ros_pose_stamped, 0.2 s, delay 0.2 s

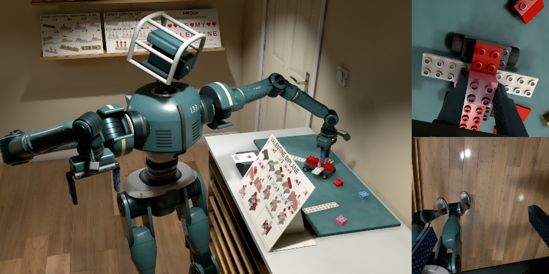R 330 -381 417, 0 0 -100, -2 -100 0, 110. L 143 754 95, 0 0 -100, 30 -95 0, 30. Base. Camera 1366 -686 1136, -75 48 -46, 53 85 1
right_pose: {position: {x: 0.3304, y: -0.3809, z: 0.4166}, orientation: {x: -1.000, y: 0.009, z: -0.001, w: 0.001}}
right_gripper: {position: 0.1100}
left_pose: {position: {x: 0.1426, y: 0.7544, z: 0.0946}, orientation: {x: -0.989, y: -0.150, z: 0.001, w: 0.001}}
left_gripper: {position: 0.0304}
base: {forward: 0.0000, left: 0.0000, turn_left: 0.000}

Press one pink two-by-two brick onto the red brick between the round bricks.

right_pose: {position: {x: 0.3305, y: -0.3804, z: 0.4167}, orientation: {x: -1.000, y: 0.009, z: -0.001, w: 0.001}}
left_pose: {position: {x: 0.1426, y: 0.7545, z: 0.0787}, orientation: {x: -0.989, y: -0.149, z: 0.002, w: 0.001}}
left_gripper: {position: 0.0204}
base: {forward: 0.0000, left: -0.0001, turn_left: 0.000}
